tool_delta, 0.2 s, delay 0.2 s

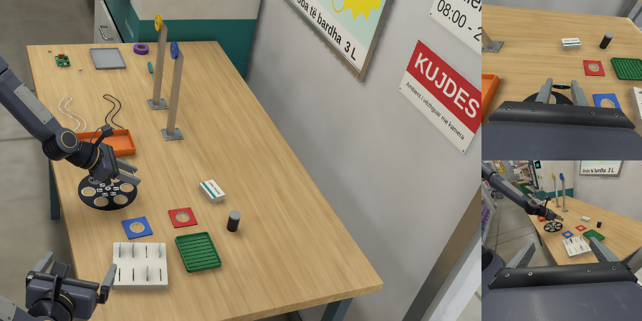R -149 864 719, 11 27 96, 99 -2 -11, 110. L -107 1037 1191, 79 54 28, 33 0 -94, 37. Camera 1109, 11 61 78, 98 -18 0

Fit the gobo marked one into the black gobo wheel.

R500500501 L480471523501502499498
